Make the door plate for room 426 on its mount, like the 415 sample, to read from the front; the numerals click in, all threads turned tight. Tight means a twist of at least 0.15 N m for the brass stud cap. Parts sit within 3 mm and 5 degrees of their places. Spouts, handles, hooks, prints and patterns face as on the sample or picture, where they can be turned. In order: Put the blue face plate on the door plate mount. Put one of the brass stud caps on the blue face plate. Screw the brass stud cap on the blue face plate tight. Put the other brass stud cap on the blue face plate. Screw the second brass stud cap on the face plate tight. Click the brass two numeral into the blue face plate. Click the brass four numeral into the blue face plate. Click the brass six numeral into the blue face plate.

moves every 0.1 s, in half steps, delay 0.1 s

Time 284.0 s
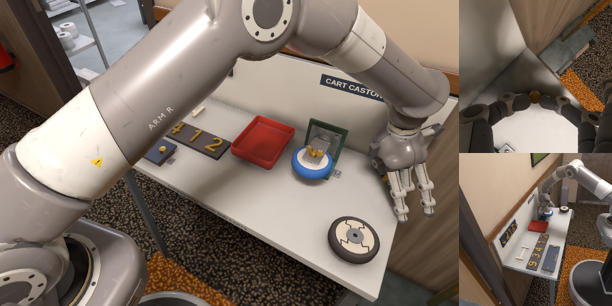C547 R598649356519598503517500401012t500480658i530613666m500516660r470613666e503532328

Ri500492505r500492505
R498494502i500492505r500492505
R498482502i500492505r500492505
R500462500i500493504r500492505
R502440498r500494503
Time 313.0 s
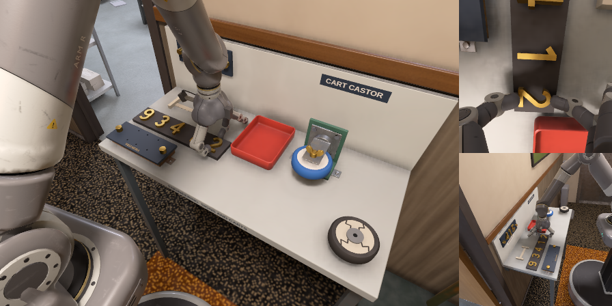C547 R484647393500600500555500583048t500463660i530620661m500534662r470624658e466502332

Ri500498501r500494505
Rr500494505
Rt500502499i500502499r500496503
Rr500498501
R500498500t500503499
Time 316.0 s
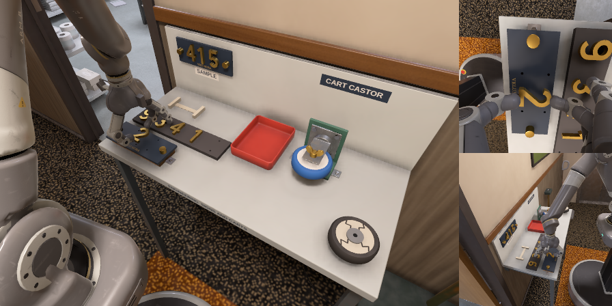C547 R429640398501600500555500583046t500464658i530596676m500533661r470595676e440496333

R498508500
R500508500
R502506500
R500508500
R500508500
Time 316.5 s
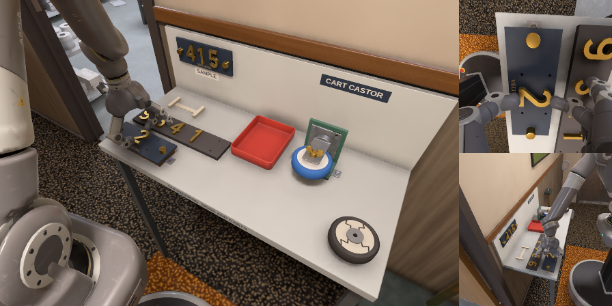C547 R429642398503600499556499583046t500464658i530595676m500533661r470595676e438497335

R500508500
R500510500
R500514500
R500520500
R500524500
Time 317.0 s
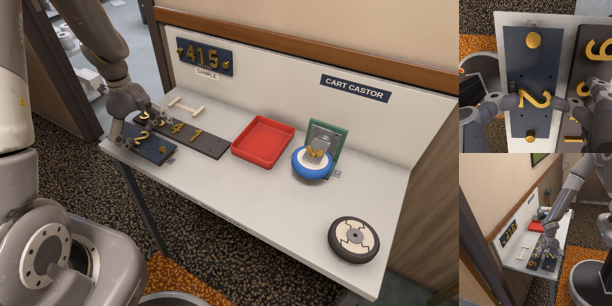C547 R429643398503600499556499583047t500463658i530595676m500533659r470595676e438498336

R500528500
R500532500e509516519
R500534500
R500534500
hold
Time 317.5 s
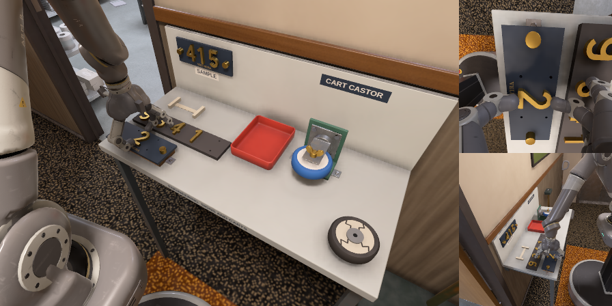C547 R429644398504600501556497583048t500462656i530595676m500534657r470596676e438499337

hold
R500520500t500509500i500502499m500487499r500501499
R500510500t500509499i500503498m500486498r500503499
R500500500t500503499i500501499m500495499r500501500
R500494500t500499501i500499501m500501501r500499500
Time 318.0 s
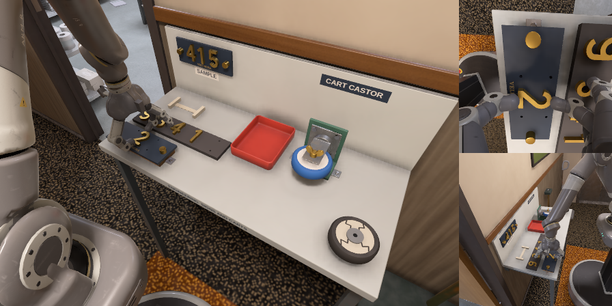C547 R429644398504600500556498583047t500463657i530597675m500533658r470598675e438498336

R500490500m500502503r500498501
R500488500t500498503m500504505
R500484500t500498503i500506497m500504505r500507497
R500480500t500499504i500514492m500502504r500517490
R504480501i500520488m500501503r500520487
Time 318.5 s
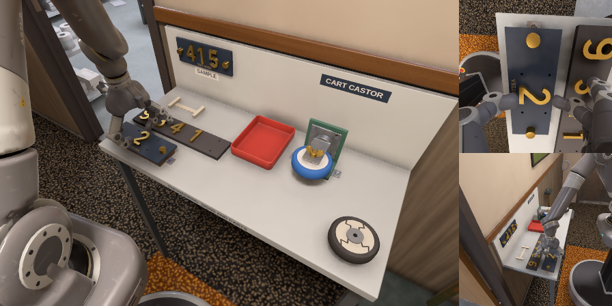C547 R429641398503600499556499583053t500460659i530599675m500537663r470600674e438497335

R511482505t500499504i500519487r500518487
R531486518i500514489r500513490
R553490531500500502500i500508493
R572498539501498504500i500508493r500505496
R583502545501498504500i500505496
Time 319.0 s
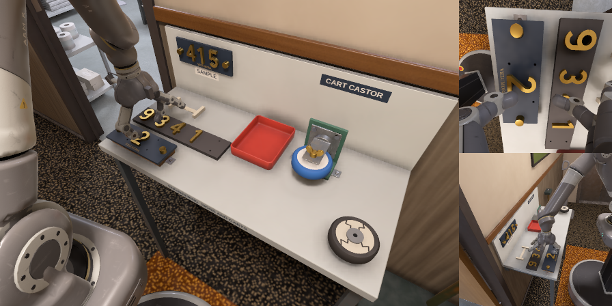C547 R437637402502600499556499583055t500459664i530619662m500538666r470623659e441497334

R576510542501500504500i500505496
R563514536502500502500
R543512522
R524510513
R511504507i500502498
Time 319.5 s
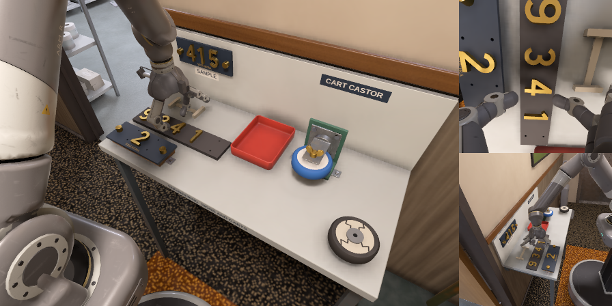C547 R454639411500600500555500584055t500459664i530623659m500538666r470625657e451502339

R502502502
hold
hold
Ri500503497
R500502500
R500508500
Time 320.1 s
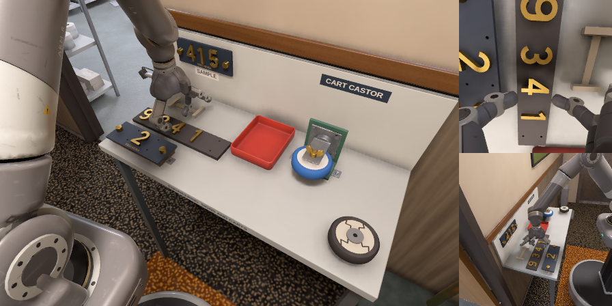C547 R455640412500600500555500584055t500460664i530623659m500538666r470625657e452503340

R500518500
R502526500500502502500
R502528500
R500524500500502500500
R498518500
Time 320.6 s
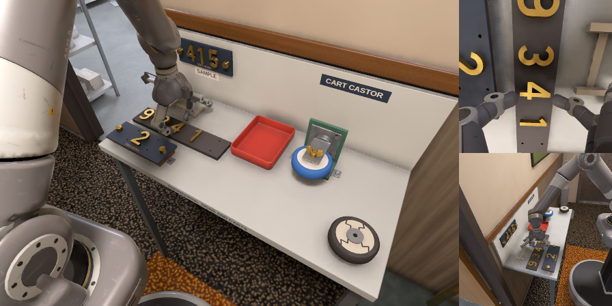C547 R455645412500600500556500583055t500460664i530622659m500538666r470625657e453506342

hold
R502502500
Rt500502497i500502498m500496494
Rt500505494m500495494
Rm500496496
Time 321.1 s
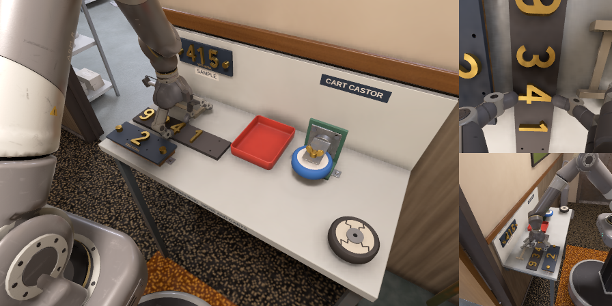C547 R455647412500600500556500583053t500460663i530622659m500537664r470625657e453507343

Rt500500501m500496499
Rm500499499
Rt500501502i500502499m500496498r500497503
Rt500503501i500499501r500493506
Rt500504498i500496503m500495499r500493506
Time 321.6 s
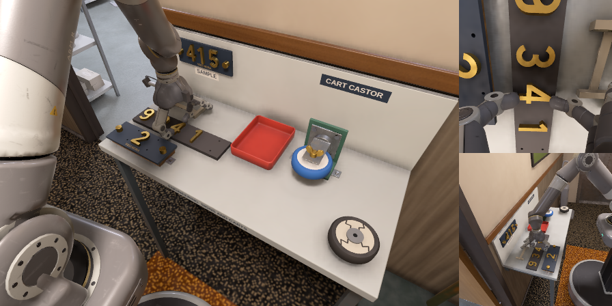C547 R455647412500600500556500583047t500462661i530622660m500533660r470624658e453507343

Rt500504497i500494505r500494505
Rt500504497r500494505
Ri500494504r500494504
R500500500i500497502r500497502
R500494500t500504498i500496503m500494498r500498501
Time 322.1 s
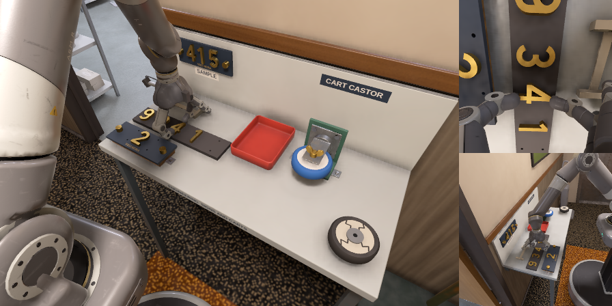C547 R455647412500600500556500583046t500463659i530614666m500533660r470613667e453507343

R500484500i500493504m500493498r500495503
R496470499t500505498i500493505m500492498r500492505
R490460497i500493504r500492505
R466458490i500493504r500492505
R441464484i500495503r500493504
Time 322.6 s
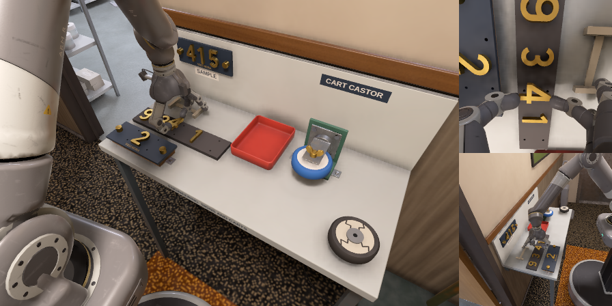C547 R453640411500600500556500583046t500463659i530606671m500533661r470605671e452504340

R424478478500498500500i500494503
R418492477
R416498477r500497501
R418502477498498500500i500497501
R428506477i500497501r500497501
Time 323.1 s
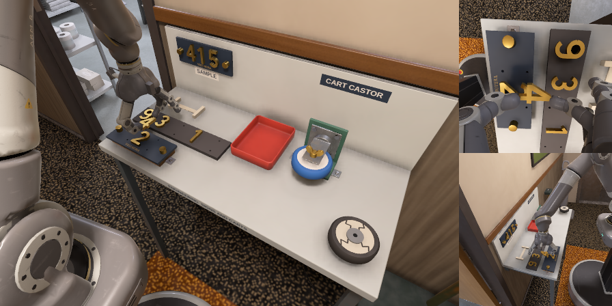C547 R432636406500600500555500583046t500463659i530598675m500533661r470598675e442498336

R443510483i500497501r500497501
R466514490500500502500
R485516496
R498510498
hold
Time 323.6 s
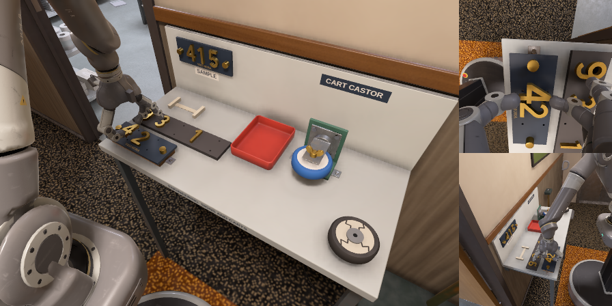C547 R421640403500600500555500584046t500463659i530595676m500533661r470595676e437498337

hold
R500502500502500500500
R500504500504500497500
R500506500
R500506500
R500508500
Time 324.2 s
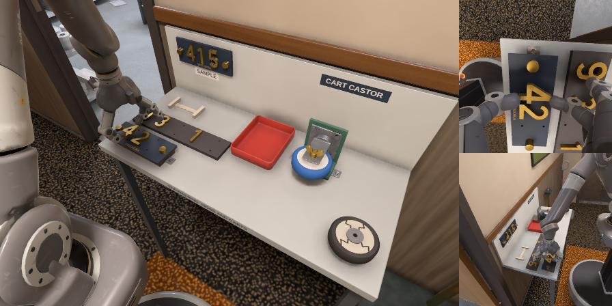C547 R421641403501600501555499584046t500463659i530595676m500533661r470595676e436498337

R500508500e507504505
R500508498
R502508498
R500510500
R500512500
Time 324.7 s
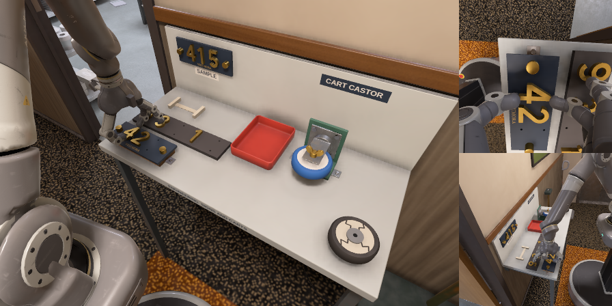C547 R421643403501600501555499584046t500463659i530595676m500533661r470595676e437500338

R500518500
R500524500
R502528498500500500500t500503500i500503499m500494499r500503499
R502532498i500507497r500507497
R502534498i500509496r500509496
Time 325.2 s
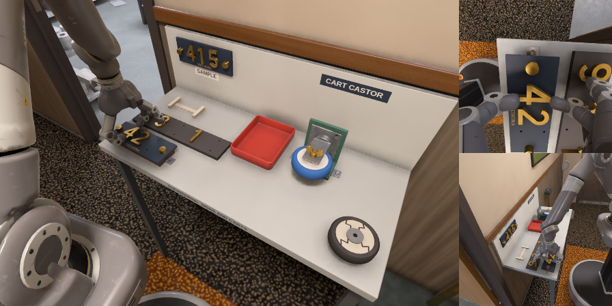C547 R421644403501600503555497583047t500463657i530595676m500533658r470595676e436500339

R502536498i500508496r500508496
hold
Ri500504498r500503498
hold
hold
R499516496i500504497r500505497
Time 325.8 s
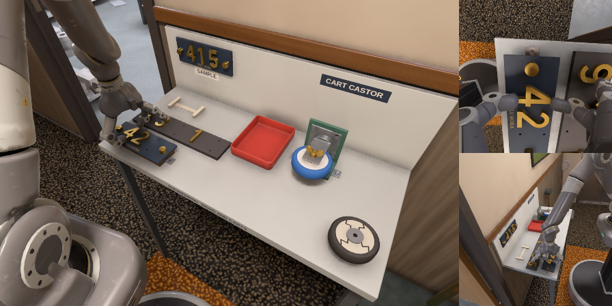C547 R421645403501600503555497583048t500461657i530607670m500533655r470606671e436500339

R499506496t500504501m500495503
R502498498t500501500i500501499m500498501r500501500
R502492498t500499500i500498502m500500501r500497502
R502490498t500497502m500501502
R500488500t500496504m500503504
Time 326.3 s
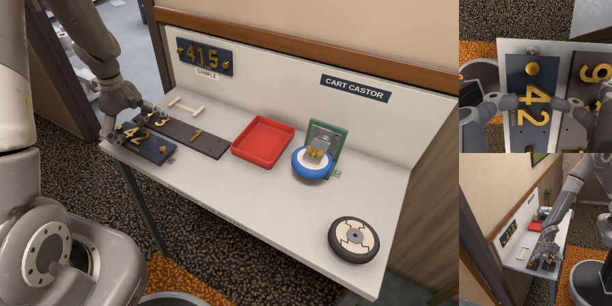C547 R421644403501600502555498583048t500461658i530610669m500533658r470609669e436500338

R500484500i500502498m500503505r500503498
R500480500t500499503i500505496m500503504r500510493
R500480502t500501502i500507495m500502503r500513490
R502482512i500516488m500501503r500512491
R505486534m500501502r500509493
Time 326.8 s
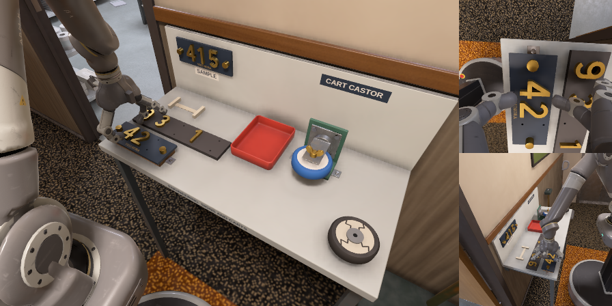C547 R421639403501600502555498583056t500458663i530609670m500538664r470615665e437498336

R508490557498500500500t500501500i500508493
R511496579i500505496r500502498
R512502589498500500500i500505496r500501499
R511510583i500505496
R511514567500500500500i500504496r500503497
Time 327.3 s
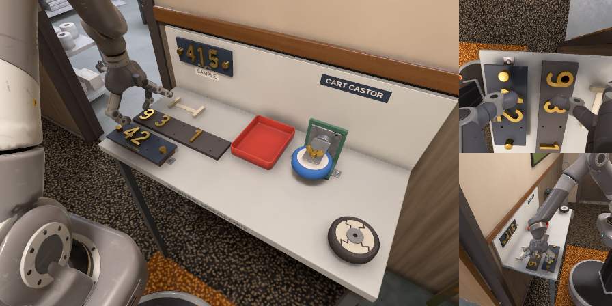C547 R424637419500600500555500584056t500459664i530621661m500538666r470623659e438505344

R508512545
R503510526i500502498
R500506512i500504496
hold
R500498500
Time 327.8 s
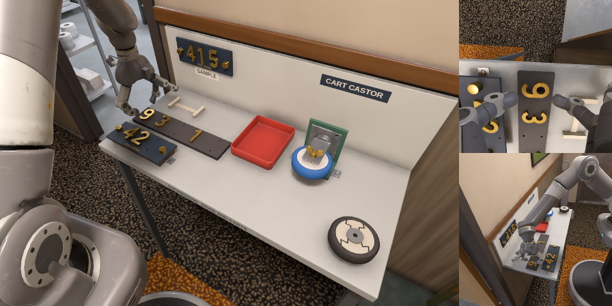C547 R426640431500600500555500584055t500459664i530622660m500538666r470622659e438513352

hold
hold
hold
R500510500
R500520500
R500526500
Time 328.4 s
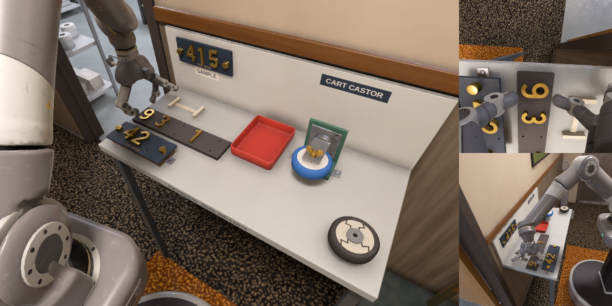C547 R426640431500600500555500584055t500459664i530622659m500538666r470622659e438513352

R500528500
R500524498
R500518500
hold
R502502500
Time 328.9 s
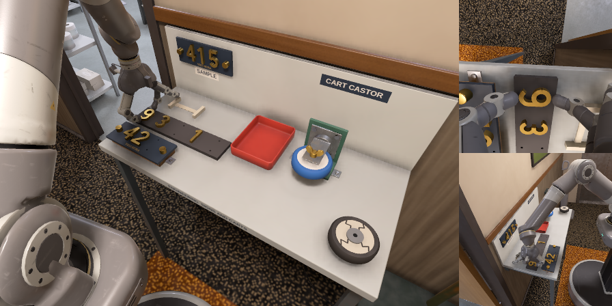C547 R426647431500600500555500584055t500459664i530622659m500538666r470622659e438516355

hold
Rt500505494i500503497m500495494r500502498
hold
Rm500495495
Rt500501500i500503497m500496499
Rt500496505m500495500
Rt500497505m500499500
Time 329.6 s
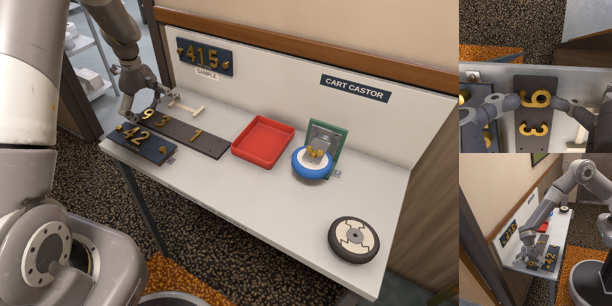C547 R426647431500600500555500584045t500464658i530621660m500533660r470621660e438516355

Rt500501502i500503497m500498499
Rt500504499i500500499m500497498r500499500
Rt500504499i500498501r500497502
Rt500505497i500498502m500494499r500497502
Rt500505497i500499501r500499501
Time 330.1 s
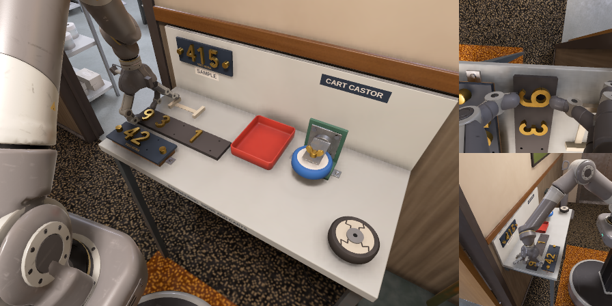C547 R426647431500600500555500584046t500462661i530617664m500532660r470617664e438516355

Ri500499501m500492498r500499500
Rt500505497i500497502r500499501
R500498500i500496503m500491497r500497502
R500492500i500496503r500493505
R500480498i500496503r500496503
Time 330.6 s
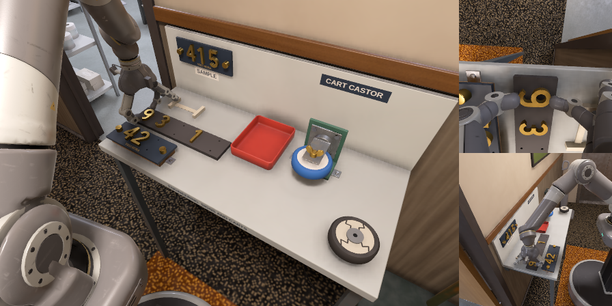C547 R426647431500600500555500584046t500463659i530612667m500532660r470613667e438516355

R501466496500498502500
R505460489500482500500
R507466479500454500500
R508474473500434500500t500506498r500499500e533480477
R512484470498424500500
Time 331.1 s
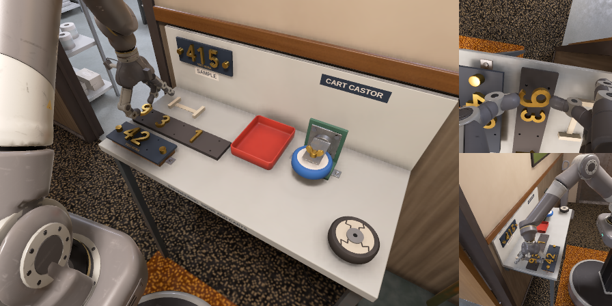C547 R426639428500600501540499592046t500463659i530608670m500532660r470609670e440511350

R512490470498422500500
R510496468500422500500r500495503
R510496468500420500500r500493504
R510496468498420500500
R510498468498422500500
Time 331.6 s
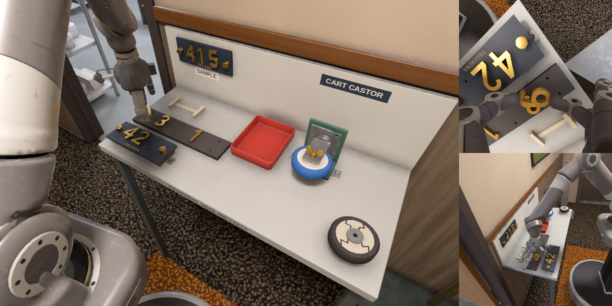C547 R429636420500600501467499594046t500463659i530608670m500532660r470604673e449506344

R510500468500422500500
R512498468500422500500m500492498r500498501
R512498468500422500500
R510500468500422500500
R510500468498422500500
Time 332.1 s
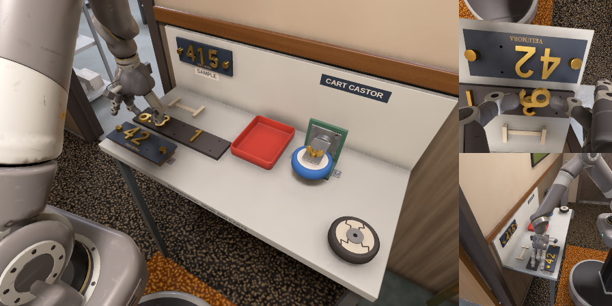C547 R432636411500600500411499546046t500463659i530608670m500532661r470599675e457504339

R510500468498422500500
R512500468500422500500e534498481
R512500468500422500500
R512502468500422500500
R510502468500422500500
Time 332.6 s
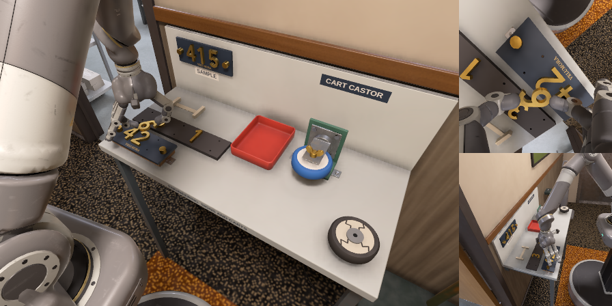C547 R435636402500600500404500472046t500463659i530608670m500533661r470599675e465503333

R510502468500420500500
R512504466500432500500
R511508464498450500500
R508510471498470500500
R506514483500488500500
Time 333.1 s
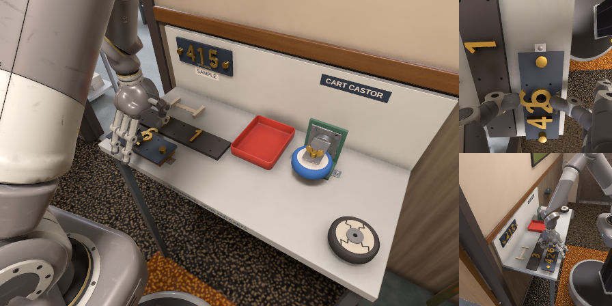C547 R437637393500600500441500419046t500463659i530608670m500533661r470599675e471502328

R503512494
hold
hold
hold
R502502500496500503500
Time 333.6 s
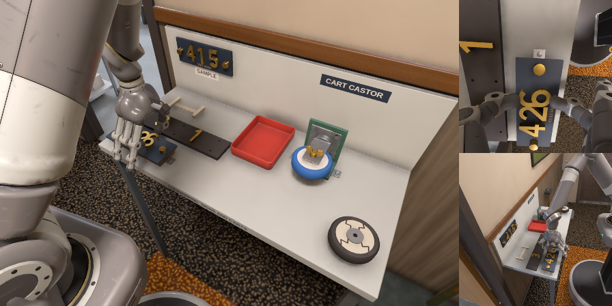C547 R438640391500600500446500416046t500463659i530608670m500533661r470599675e472502327

R502504502495502505500
R502506502
R502508500498500500500
R500508500
R500508502
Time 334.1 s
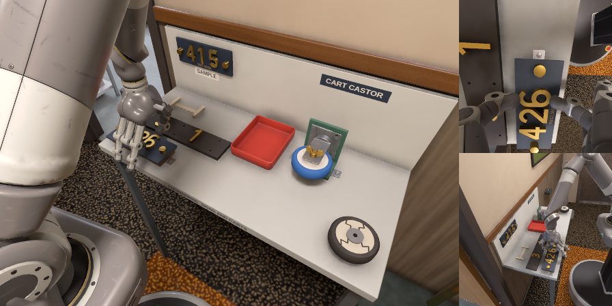C547 R438641391498600497445496417046t500463659i530608670m500533661r470599675e474504329

R500506500
R500506498
R500510500
R500512500
R500516500
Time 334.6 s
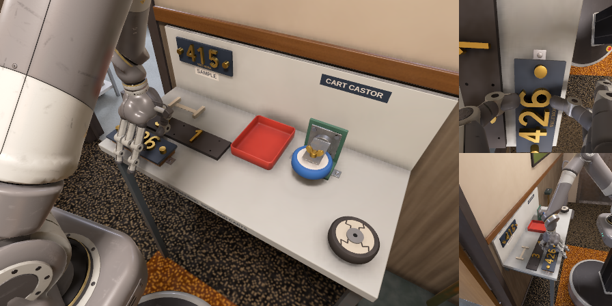C547 R438643391498600497445496416046t500464659i530608670m500533661r470599675e474505330

R500522498
R500526498t500504500m500489497r500498500
R500530498
R500532500r500498501
R500532500r500498501
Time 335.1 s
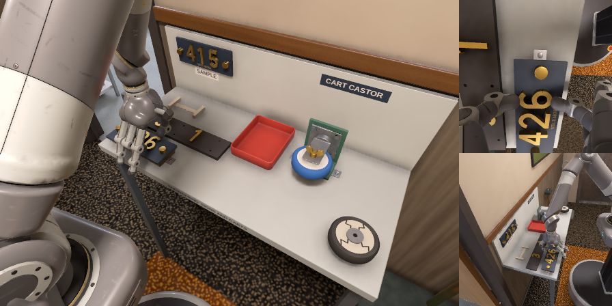C547 R439644391498600497445497417047t500463656i530608670m500534658r470597675e474506331

R500532500
hold
hold
hold
R500516500t500512499i500503498m500480498r500505498
R500504500t500512498m500481497
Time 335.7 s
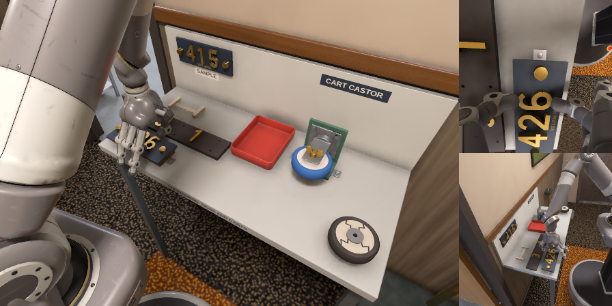C547 R438645391497600497445496417048t500462657i530608670m500534656r470595676e474507332

R500496500t500504499i500501500m500493499r500501500
R500490500t500499500i500498501m500500499r500497501
R500488500t500497503m500502502
R500488500t500496505m500503504
R502486500i500507495m500504506r500511494
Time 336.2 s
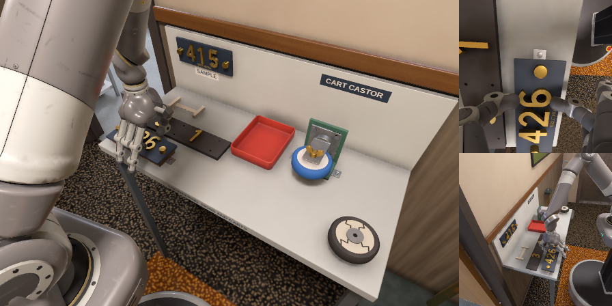C547 R438643391498600497445496416047t500462659i530608670m500533658r470596676e474505330

R500480500t500500502i500512491m500503506r500517491
R500478500t500496509i500513490m500507514r500517490
R500476500t500483513i500510492m500514513r500516489
R500462500i500506495m500516510r500513490
R500444498i500504497r500510492
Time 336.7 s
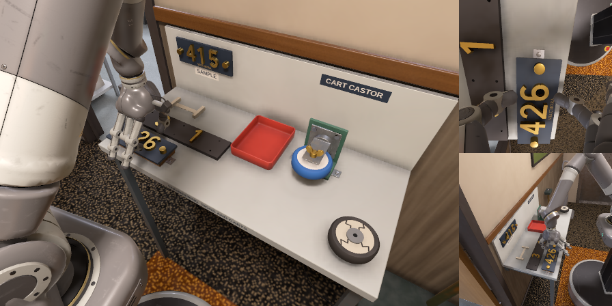C547 R438637391498600497445496417067t500454670i530621661m500545674r470614665e473503327

R497432494
R495430491i500501499e488472455
R490434483r500501499
R484438474i500502498
R479448466
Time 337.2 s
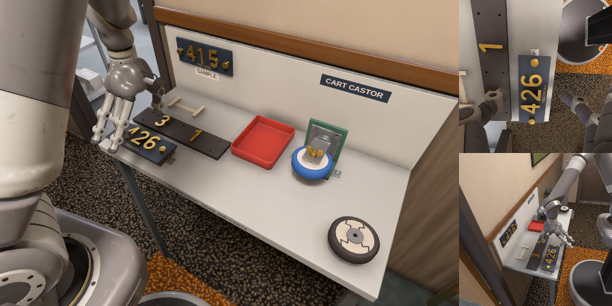C547 R437620389498600497445496417090t500441676i530623659m500555678r470624658e469494315

R477460463
R482474470
R487486480
R495494491
hold
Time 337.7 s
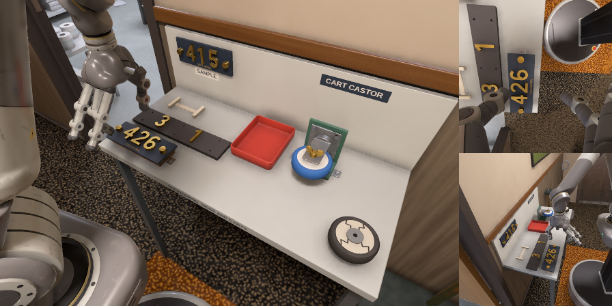C547 R432610381498600497445497416090t500442676i530623659m500555678r470624657e461487304

hold
hold
hold
hold
hold
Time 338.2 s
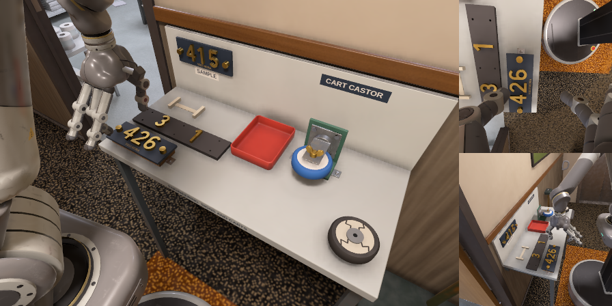C547 R432609380498600497445496417090t500442676i530623659m500555678r470624657e461487304

hold
hold
hold
hold
hold
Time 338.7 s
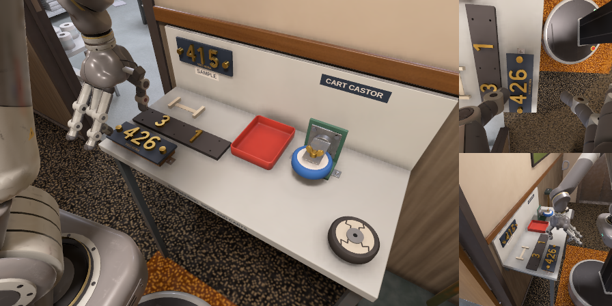C547 R432610380498600497445496417090t500442676i530623659m500555678r470624657e461487304

done
